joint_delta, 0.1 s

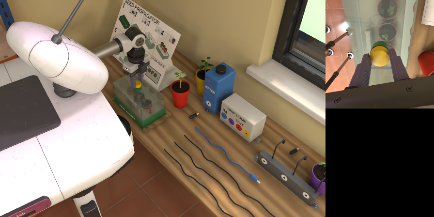R joints -106 94 86 102 85 96 -107, 522 405 163, -6 -2 -100, 94 35 -6, 32. Torso joints 619. Base. Camera 70 -627 1217, 33 59 -74, 86 -51 -2

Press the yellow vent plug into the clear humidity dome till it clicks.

R504504497493491508504468
